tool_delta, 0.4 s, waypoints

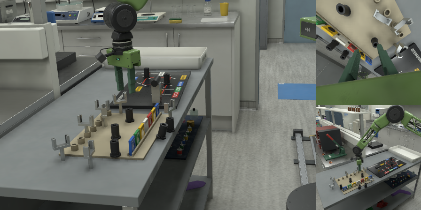R -126 419 1412, 1 100 1, -73 0 68, 45. Base. Camera 546, -2 32 95, 100 6 0

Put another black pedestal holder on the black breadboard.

R587458512500501498500 B500500500
